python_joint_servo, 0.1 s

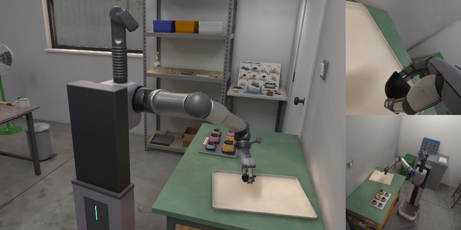R joints 65 126 83 109 68 85 -42, 91 -578 905, 0 0 -100, -85 -52 0, 41, tips 13 13 105, 19 66 106, 5 66 105, -8 35 50. Torso joints 798. Base. Camera -926 -713 1505, 86 40 -33, 43 -90 2
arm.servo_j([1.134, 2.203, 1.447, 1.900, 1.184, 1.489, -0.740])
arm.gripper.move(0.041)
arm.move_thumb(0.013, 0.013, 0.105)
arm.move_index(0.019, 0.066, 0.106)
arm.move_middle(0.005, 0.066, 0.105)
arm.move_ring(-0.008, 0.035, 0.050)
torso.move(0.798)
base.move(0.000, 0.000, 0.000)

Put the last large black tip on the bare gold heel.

arm.servo_j([1.121, 2.088, 1.598, 2.009, 1.148, 1.613, -0.749])
arm.gripper.move(0.026)
arm.move_thumb(0.013, 0.017, 0.105)
arm.move_index(0.019, 0.064, 0.105)
arm.move_middle(0.005, 0.063, 0.104)
